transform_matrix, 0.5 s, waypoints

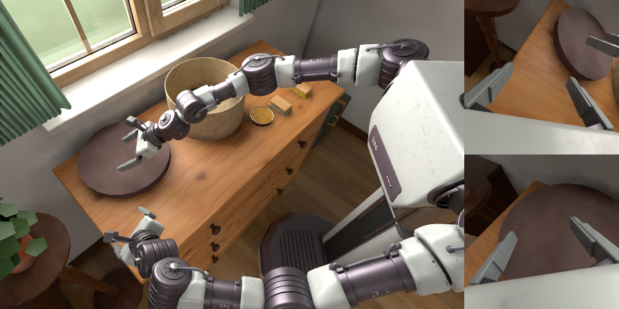R 830 -175 79, 79 5 -61, 7 -100 0, 104. L 762 82 89, 52 -50 -70, -50 -83 23, 104. Camera 525 325 847, -6 -54 -84, -100 2 6
right matrix: 0.607 0.067 0.792 0.830 0.043 -0.998 0.051 -0.175 0.793 0.003 -0.609 0.079; gripper: 0.104
left matrix: 0.694 -0.502 0.515 0.762 -0.233 -0.834 -0.500 0.082 0.681 0.227 -0.696 0.089; gripper: 0.104

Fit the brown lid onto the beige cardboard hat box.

right matrix: 0.607 0.068 0.791 0.832 0.044 -0.998 0.052 -0.181 0.793 0.003 -0.609 0.053
left matrix: 0.695 -0.502 0.515 0.762 -0.233 -0.835 -0.499 0.082 0.680 0.227 -0.697 0.089
